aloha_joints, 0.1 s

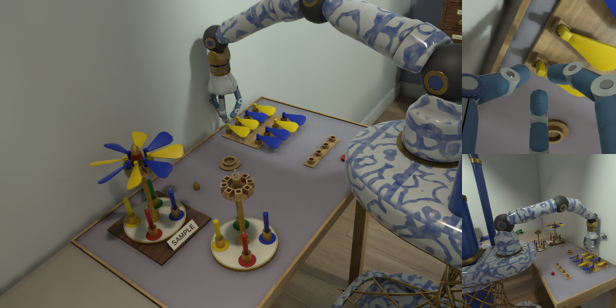R joints 8 71 30 53 -32 63 -168, 677 54 70, -1 -1 -100, -99 -13 1, 20, tips 0 -18 147, 16 9 147, -15 9 146. Torso joints 562. Base. Camera -209 798 761, 62 -52 -59, -69 -71 -10
[0.134, 1.236, 0.526, 0.930, -0.566, 1.106, -2.935, 0.14, 0.000, -0.018, 0.147, 0.016, 0.009, 0.147, -0.015, 0.009, 0.146, 0.562, 0.000, 0.000, 0.000]

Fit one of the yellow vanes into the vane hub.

[0.132, 1.232, 0.523, 0.939, -0.567, 1.096, -2.927, 0.14, 0.000, -0.018, 0.147, 0.015, 0.009, 0.146, -0.015, 0.009, 0.146, 0.562, 0.000, 0.000, 0.000]
